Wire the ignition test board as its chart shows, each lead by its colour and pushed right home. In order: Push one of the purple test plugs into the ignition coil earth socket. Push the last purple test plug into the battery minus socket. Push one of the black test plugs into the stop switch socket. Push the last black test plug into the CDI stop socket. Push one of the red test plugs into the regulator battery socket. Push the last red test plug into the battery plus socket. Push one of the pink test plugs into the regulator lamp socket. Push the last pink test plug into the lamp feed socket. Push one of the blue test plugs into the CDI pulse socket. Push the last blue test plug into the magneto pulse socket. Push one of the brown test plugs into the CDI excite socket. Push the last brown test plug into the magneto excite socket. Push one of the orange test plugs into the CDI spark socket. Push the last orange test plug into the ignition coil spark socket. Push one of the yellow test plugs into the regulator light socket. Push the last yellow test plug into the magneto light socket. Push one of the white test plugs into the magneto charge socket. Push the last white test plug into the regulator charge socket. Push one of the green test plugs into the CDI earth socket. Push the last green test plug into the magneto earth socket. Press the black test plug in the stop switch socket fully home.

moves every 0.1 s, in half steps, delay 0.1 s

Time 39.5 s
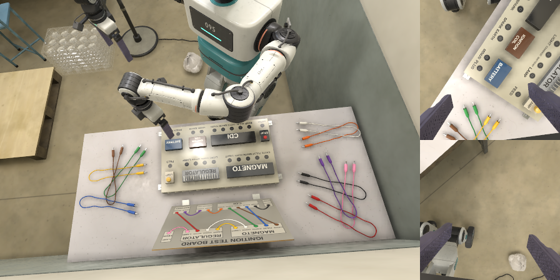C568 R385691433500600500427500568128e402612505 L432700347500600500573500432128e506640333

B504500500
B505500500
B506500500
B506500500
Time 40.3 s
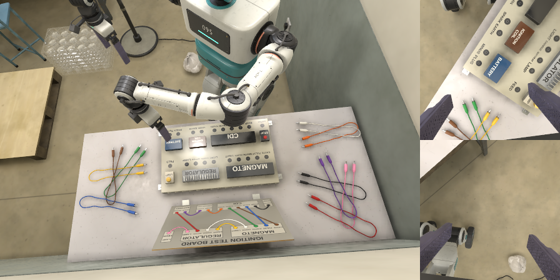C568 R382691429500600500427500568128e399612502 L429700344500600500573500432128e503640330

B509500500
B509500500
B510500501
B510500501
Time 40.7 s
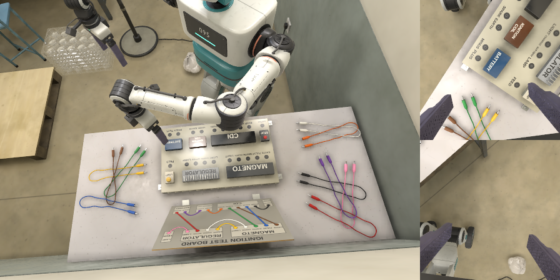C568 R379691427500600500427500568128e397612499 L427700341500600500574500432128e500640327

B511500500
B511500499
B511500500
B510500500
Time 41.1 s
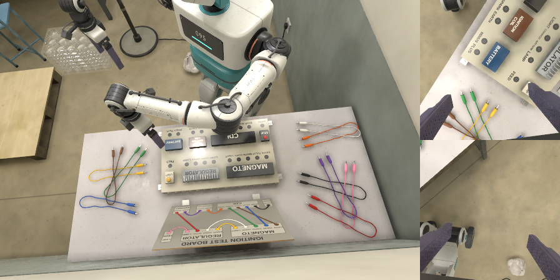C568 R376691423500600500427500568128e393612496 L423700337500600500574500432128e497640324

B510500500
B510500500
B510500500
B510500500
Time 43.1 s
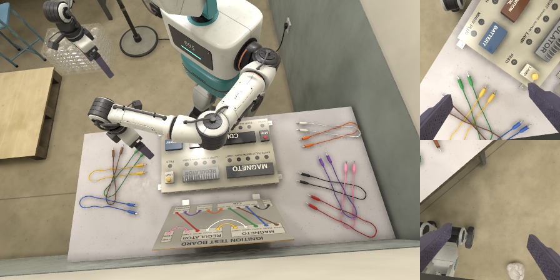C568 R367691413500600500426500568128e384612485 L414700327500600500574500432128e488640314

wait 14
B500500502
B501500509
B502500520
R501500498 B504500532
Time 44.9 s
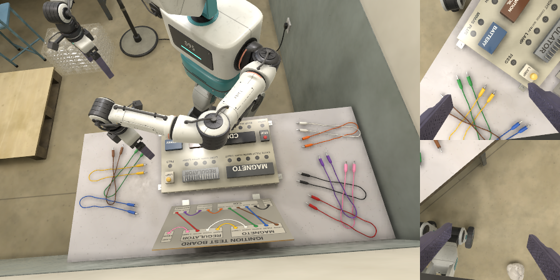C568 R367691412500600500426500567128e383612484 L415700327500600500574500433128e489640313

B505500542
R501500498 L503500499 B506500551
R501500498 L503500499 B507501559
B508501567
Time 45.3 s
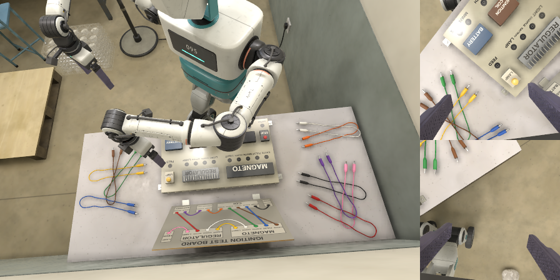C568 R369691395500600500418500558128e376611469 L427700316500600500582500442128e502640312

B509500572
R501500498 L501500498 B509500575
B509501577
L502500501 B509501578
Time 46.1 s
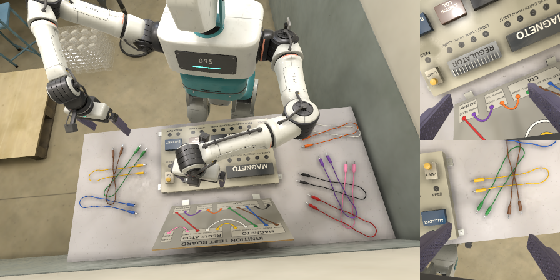C568 R392691337500600500401500516128e366611406 L479700292500600500599500484128e548640321

B506500555
B505501546
R499500502 B505500537
R497500501 L498500499 B503500526
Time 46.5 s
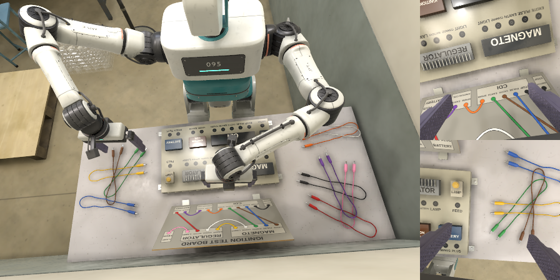C568 R407691319500600500400500499128e370611383 L500700289500600500600500501128e563640329

B502500515
L496500501
R499498502
hold
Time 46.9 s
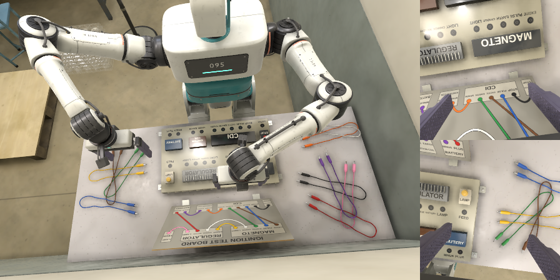C568 R412691314500600500400500494128e371611376 L507700289500600500600500506128e567640332

hold
hold
L511500504502510501460
L526500510505524504460
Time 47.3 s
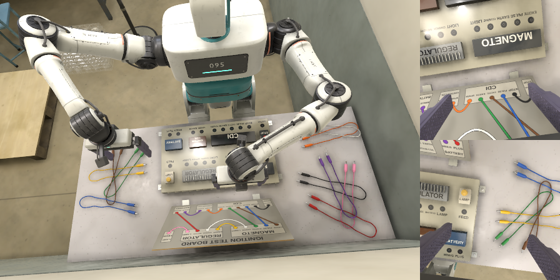C568 R412691314500600500400500494128e371612376 L506701289500600500600500506128e567640332

L547500517510540507460
L562500522512552508460
L572500525513560511460
L576500526512566514460
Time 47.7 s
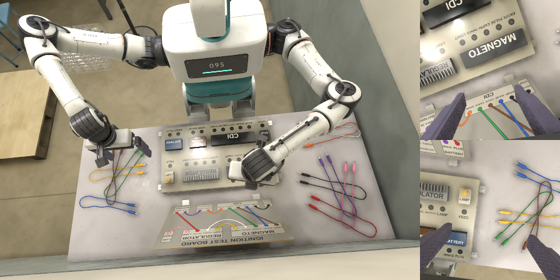C568 R412691314500600500400500494128e371612376 L516701292497600507598505478075e576643334

L577500529514568517467e557516524
L577498529514568517500e550510526
L577498529510566520500
L578500527510566522500e547514530
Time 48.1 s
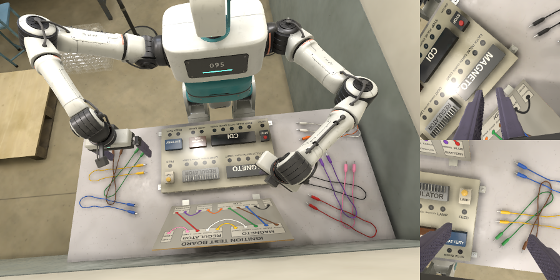C568 R412691314500600500400500494128e371612376 L532700298491598519574520436021e589647339

L578502527509566524500e540504527
L577506529509566526500e537498529
L578516527506564529500e538504531
L578526527505564531500e531504527
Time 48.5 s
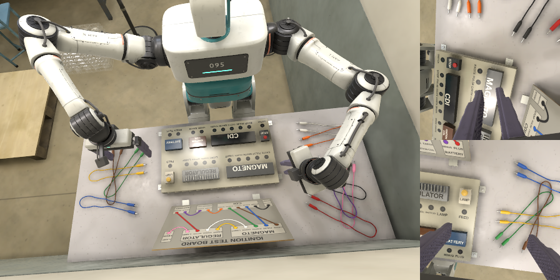C568 R412691314500600500400500494128e371611376 L549701304485594532530535411021e598649346

L578538527504564533500e530516526
L578548527504562535500e525526520
L579560527503560537500
L578566527501560538500
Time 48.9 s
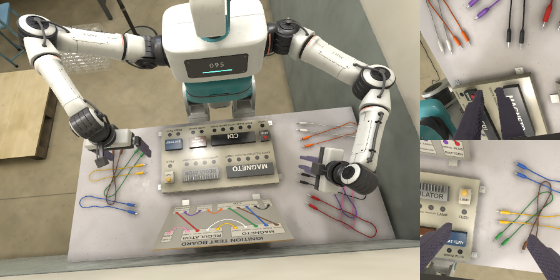C568 R412691314500600500400500494128e371611376 L566709310480588543477539411021e605652351

L578568527500558540500
L578568527499558542500
L578568527499556544500
L574566525497552543500e488530490
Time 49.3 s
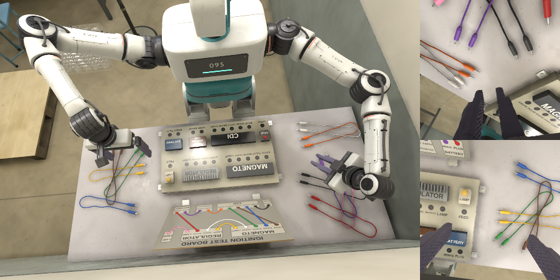C568 R412691314500600500400500494128e371611376 L584723316475580554432525431021e607661354

L562564522497544537500e480526483
L546560514498532527500e473528481
L525554506498518514500
L508544501
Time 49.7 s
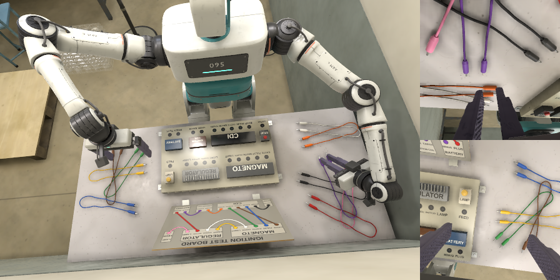C568 R412691314500600500400500494128e371611376 L597737321472573562410502456021e603669350

L501526498
hold
hold
hold
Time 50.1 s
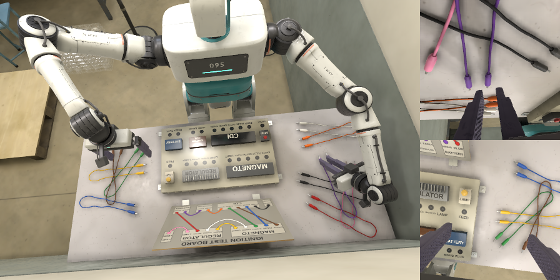C568 R412691314500600500400500494128e371611376 L598744321472573562409500459021e600672348

hold
L500514500505500504500
L500522500509500505500e441524460
L498514499e457514472
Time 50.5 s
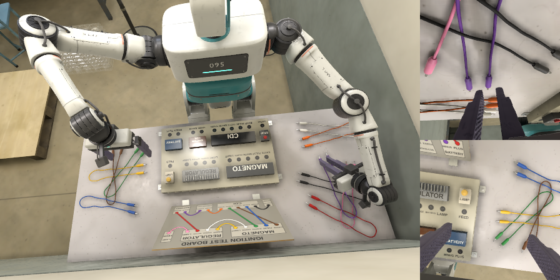C568 R412691314500600500400500494128e371611376 L598745321471571564409500459021e598673347

Le488502492
L500500500
hold
hold
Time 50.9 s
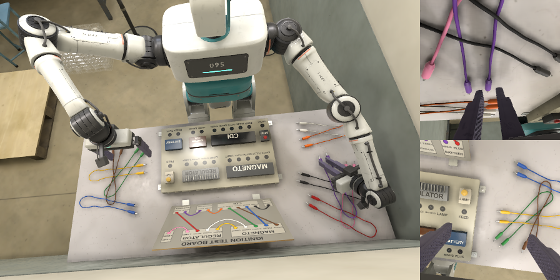C568 R412691314500600500400500494128e371611376 L598746320470570565409500459021e592675343

L501510498497500497500
L501518498493500496500
L501520498
L501518498496498499500
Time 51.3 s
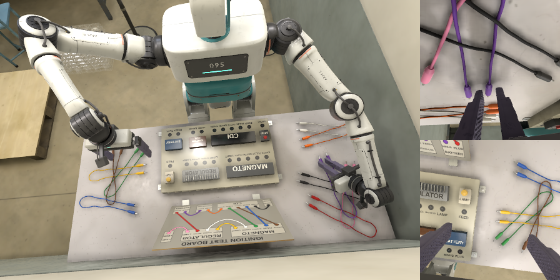C568 R412691314500600500400500494128e371611376 L598749320472573563409500459021e595675345

L498512499
L500504500500500500500
hold
L500500500500500500479
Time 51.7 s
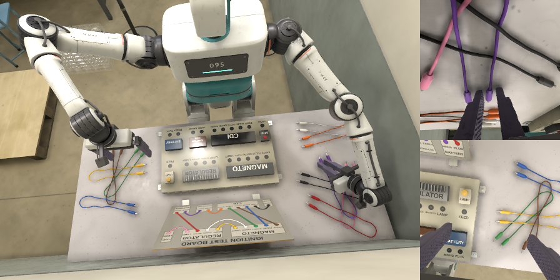C568 R412691314500600500400500494128e371611376 L598751320472573562409500458021e595676345

hold
hold
hold
hold
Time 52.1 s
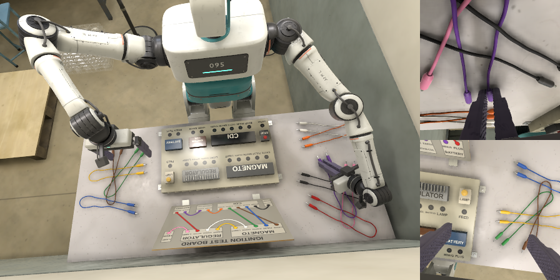C568 R412691314500600500400500494128e371611376 L598751320472573562409500458011e595676345

hold
hold
hold
L500480500
L501458498
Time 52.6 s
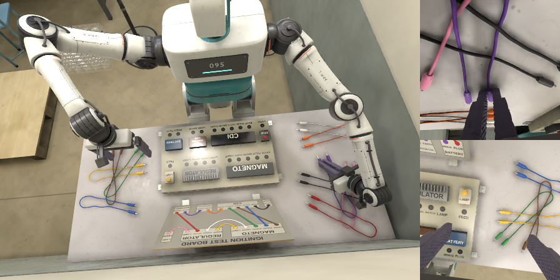C568 R412691314500600500400500494128e371611376 L598751320472573562409500458010e595676345

L502428492495494496500e543442522
L502404486492484491500
L504384480490476486500
L508374475486470485500
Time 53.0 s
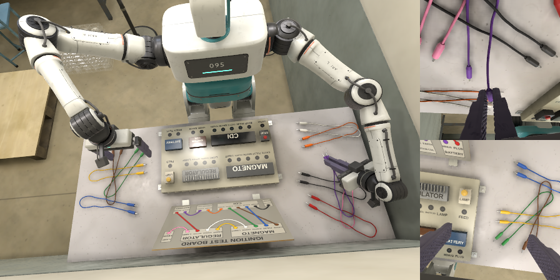C568 R412691314500600500400500494128e371611376 L599733318471577556413503451010e604664350

L509370471483460482500e540426553
L510370469479450481500
L508370469475440480500
L510370469474434483500
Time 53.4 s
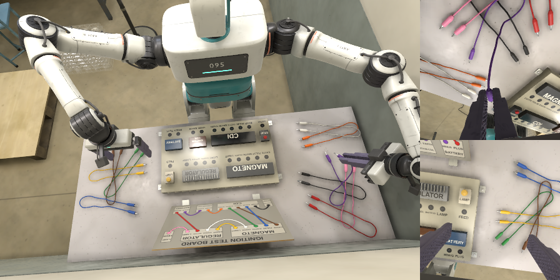C568 R412691314500600500400500494128e371611376 L601705311468589533434505425011e613649361

L510370468473430487500
L511370466473430492500e517462554
L511366466471430497500e512464550
L510364468472430504500e508472542
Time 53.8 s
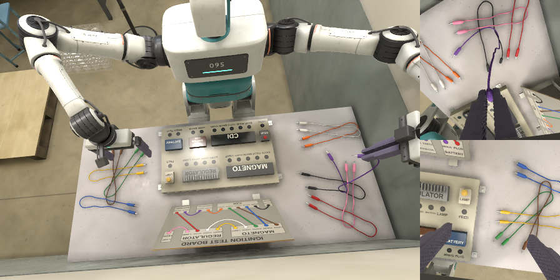C568 R412691314500600500400500494128e371611376 L603676304469595497480490403011e619640375

L512364468470430509500e505474531
L513364466470430514500e500474525
L515362467469432518500e497470522
L512360468467436523500
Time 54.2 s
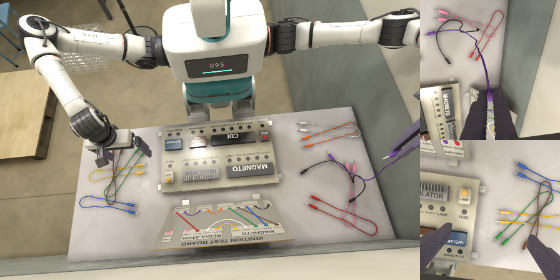C568 R412691314500600500400500494128e371612376 L606646297473588460533469411011e620634383

L512360468466438529500
L513362471465442531500
L512374475468450530500e493474510
L506390481473462527500e491474510
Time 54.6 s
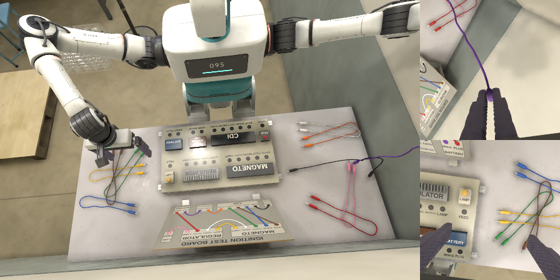C568 R412691314500600500400500494128e371612376 L608615291482568429574462444011e619628385

L494408492481474521500
L483432501486482517500
L472490508496488518500
L467554513508492521500
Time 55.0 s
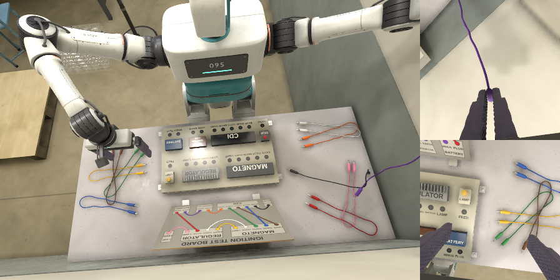C568 R412691314500600500400500494128e371611376 L606598289487556418588469464011e616622386

L462604515516494528500
L454624519519494531500e532564533
L439622527523494533500e525556533
L421614536528492536500e518546529
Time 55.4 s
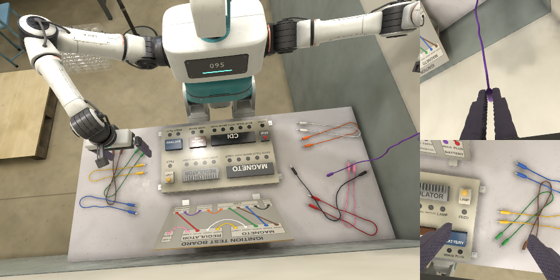C568 R412691314500600500400500494128e371612376 L597620293479561424594492468011e622634392

L405600541532488539500
L395586547534488538500
L392578550535488536500
L389576551537486537500
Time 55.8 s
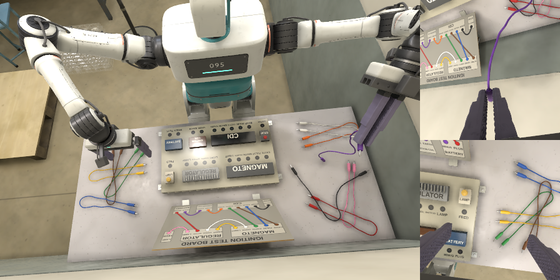C568 R412691314500600500400500494128e371612376 L576641302467570437595525479011e625642396

L389576551537484535500
L389574551538484533500
L389574551540484532500e497492489
L389574551541484530500
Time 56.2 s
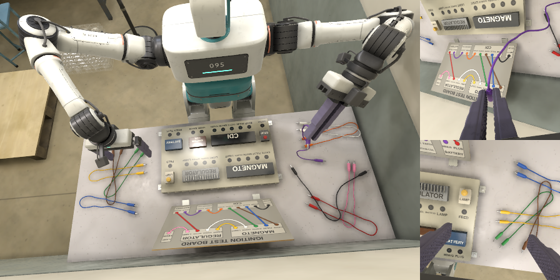C568 R412691314500600500400500494128e371612376 L552658314456576452586551501011e625643395

L388572550542482528500
L389574551544482527500
L389574551545482523500e482474450
L389572551544482520500e476468442
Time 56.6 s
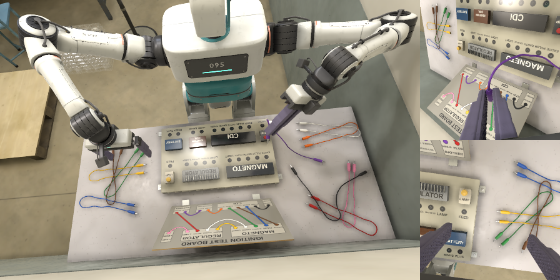C568 R412691314500600500400500494128e371611376 L528674325446579470573561531011e624640389

L390572549545480518500e467468431
L390572549547480517500e459472418
L390572549546482514500e445474407
L390572549546482514500e432478403
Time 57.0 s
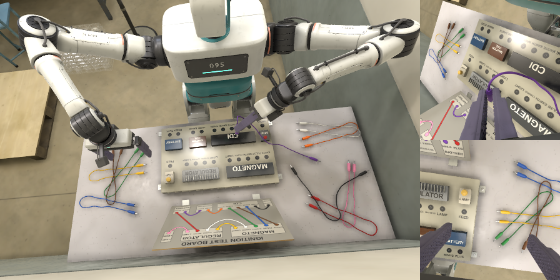C568 R412691314500600500400500494128e371612376 L504690337439579489559553561011e616633374

L390572549547482511500e417486396
L390570549548482509500e403494396
L390570549548482507500e391506400
L393570548547482504500e382518410
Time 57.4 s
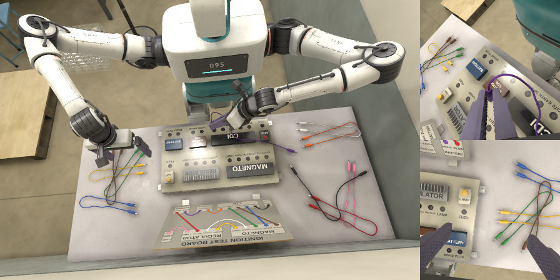C568 R412691314500600500400500494128e371611376 L481705348434575509546531583011e599630352

L403564543544484501500e389532425
L418560535537488501500e405542443
L445562522525492502500e433546460
L470564509513496500500
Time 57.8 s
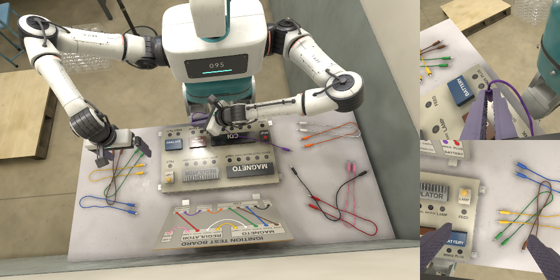C568 R412691314500600500400500494128e371611376 L462719358432569525537503593011e575636336

L487558502
L494546498
L499528497
hold
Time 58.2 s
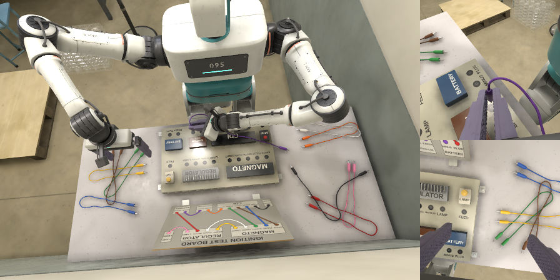C568 R412691314500600500400500494128e371611376 L459731359432568526536499593011e568644332

hold
hold
L501508498501498498500
L499518497503496497500
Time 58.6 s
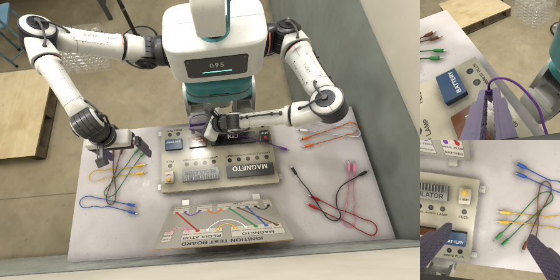C568 R412691314500600500400500494128e371611376 L459731358432568526535500594011e568645331

L499522497
L501520498
L501516498500498500500
L500514500
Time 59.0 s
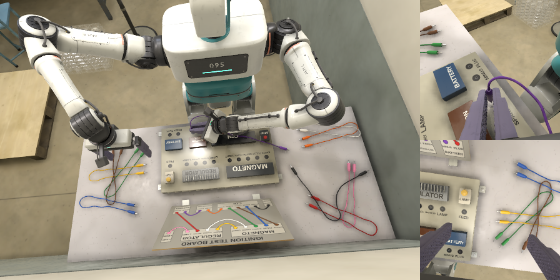C568 R412691314500600500400500494128e371611376 L459736358432569526534498594011e566646331

L500512500
L500514500
L503520499499500497500
L504530499497500495500
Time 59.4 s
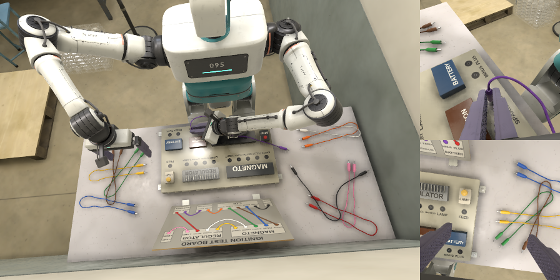C568 R412691314500600500400500494128e371611376 L459738358432569525533498594011e564647330

L507538498498500493500
L508542496499500491500
L509538497
L508538496
